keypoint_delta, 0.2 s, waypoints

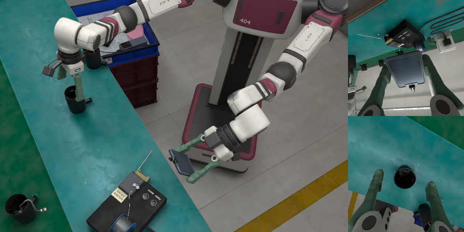R -278 858 683, -14 98 -13, -65 1 76, 100. L 85 806 391, -76 56 -32, 38 -1 -92, 72. Camera 976, 5 83 56, 100 -6 0

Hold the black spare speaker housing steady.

R500506500493500508506499492 L501501500496504513500495495
